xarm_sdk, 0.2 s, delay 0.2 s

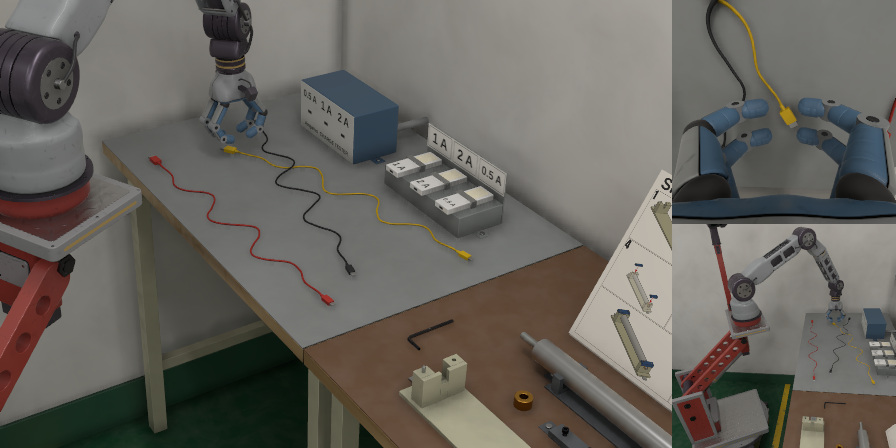R 804 40 37, -2 -6 -100, -91 41 -1, 28, tips 18 -22 130, 18 22 131, -18 22 131, -18 -22 131. Base. Camera -879 -1163 1096, 74 42 -52, 51 -86 2
arm.set_servo_cartesian([804.3, 39.9, 37.5, -179.6, -3.9, -114.0])
arm.set_gripper_position(191)
arm.move_thumb(18.4, -22.4, 130.5)
arm.move_index(18.4, 21.9, 130.6)
arm.move_middle(-18.4, 21.7, 130.7)
arm.move_ring(-18.4, -21.7, 130.7)
base.move(0.0, 0.0, 0.0)

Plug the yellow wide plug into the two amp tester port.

arm.set_servo_cartesian([804.6, 28.5, 39.2, -179.4, -2.9, -100.6])
arm.move_index(18.4, 21.5, 130.4)
arm.move_middle(-18.4, 22.3, 130.6)
arm.move_ring(-18.4, -21.8, 130.6)
base.move(-0.1, 0.0, 0.0)
